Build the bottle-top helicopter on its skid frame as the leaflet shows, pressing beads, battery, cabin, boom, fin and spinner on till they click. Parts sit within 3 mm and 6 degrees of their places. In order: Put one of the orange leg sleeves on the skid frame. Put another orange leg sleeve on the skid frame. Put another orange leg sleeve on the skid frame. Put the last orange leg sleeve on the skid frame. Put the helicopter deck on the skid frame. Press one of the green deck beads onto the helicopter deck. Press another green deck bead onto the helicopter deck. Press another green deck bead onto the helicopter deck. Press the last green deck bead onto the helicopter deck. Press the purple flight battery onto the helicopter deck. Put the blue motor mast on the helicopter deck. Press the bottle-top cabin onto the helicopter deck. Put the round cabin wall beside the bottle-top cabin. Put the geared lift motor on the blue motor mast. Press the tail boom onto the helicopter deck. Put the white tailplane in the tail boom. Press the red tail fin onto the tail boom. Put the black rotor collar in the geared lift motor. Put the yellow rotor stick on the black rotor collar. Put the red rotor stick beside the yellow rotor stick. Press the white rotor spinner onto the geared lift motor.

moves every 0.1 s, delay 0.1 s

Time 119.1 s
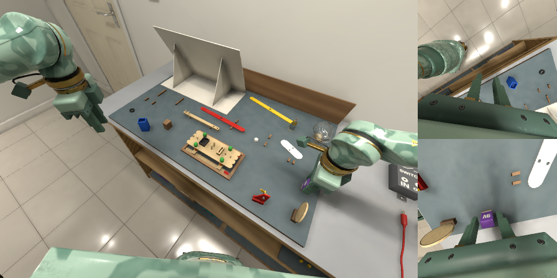C552 R572622300501600500557500582025e628542261 L422588330501600499482501598024e370543279

hold
hold
R500495500
R499489500
R491484504
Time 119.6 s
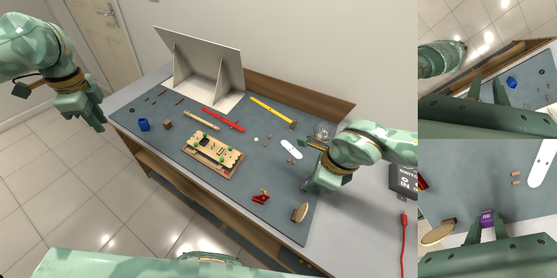C552 R572620300500600500557500582025e628541261 L422588330501600499482501598024e370543279

R480481510
R466481517
R455483522
R449485525
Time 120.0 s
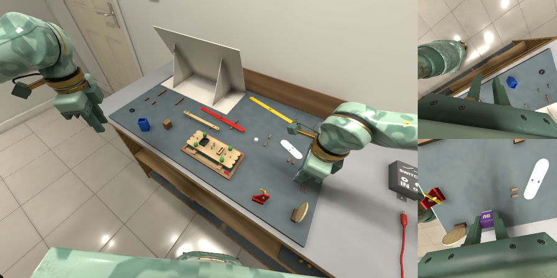C552 R562613305501600499557500582025e624539269 L422588330501600499482501598024e370543279

R447486526500500501500e461493544
R447487526
R447488526
R447489526
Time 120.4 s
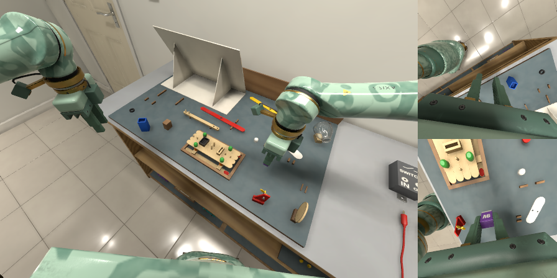C552 R537607318501600499557501582025e602536292 L422588330501600499482501598024e370543279

R446488526501500501500
R447489526
R446490527
R448493526
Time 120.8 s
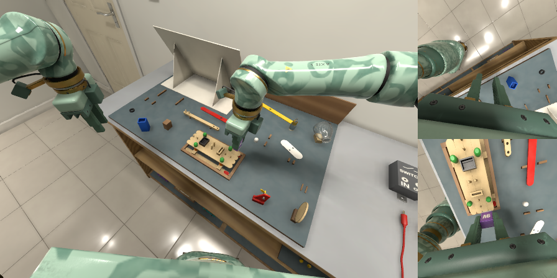C552 R513603329501600498557501582025e579535303 L422588330501600499482501598024e370543279

R451497525
R458502521
R468508517
R480511512
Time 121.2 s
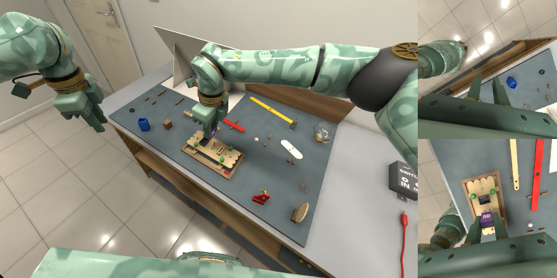C552 R496603337500600498557501582025e562536305 L422588330501600499482501598024e370543279

R491511506
R498508502
hold
hold
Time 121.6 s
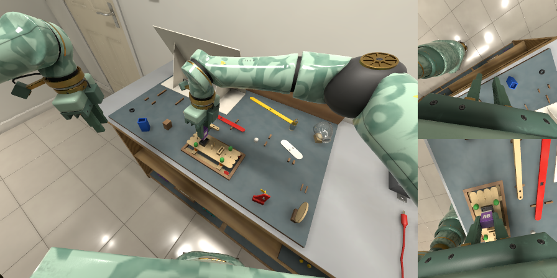C552 R492607339500600499557501582025e555539306 L422588330501600499482501598024e370543279

hold
R501500500
R501502500
R500504500
R500504500
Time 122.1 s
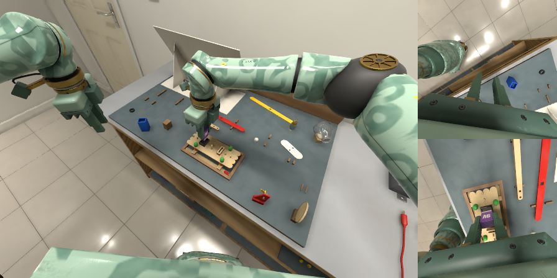C552 R492608339500600499557501582025e555539306 L422588330501600499482501598024e370543279

R500504500
R500504500
R500504500
R500504499
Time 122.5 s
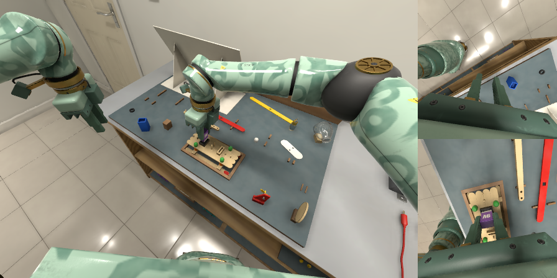C552 R492610339500600499557501582025e555541306 L422588330501600499482501598024e370543279

R500504499
R501505499
R501505500
R501505500
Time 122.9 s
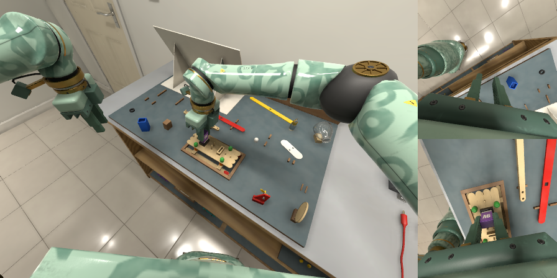C552 R492612339500600499557501582025e555542306 L422588330501600499482501598024e370543279

R501506500
R501507500
R501507500
R501508500
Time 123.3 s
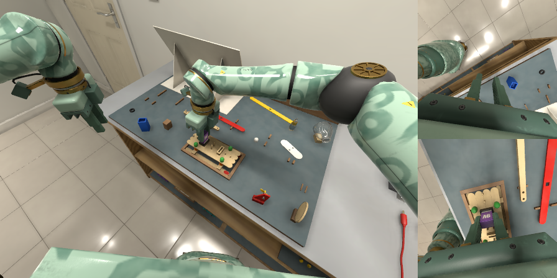C552 R492612340500600499557501582025e555543306 L422588330501600499482501598024e370543280

R501509500
R501509500
R501508500
R501510500
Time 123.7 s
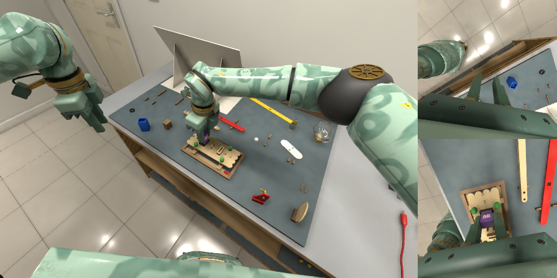C552 R492613340500600499557501582025e555543306 L422588330501600499482501598024e370543280

R501511500
R500500501
R501500500
hold
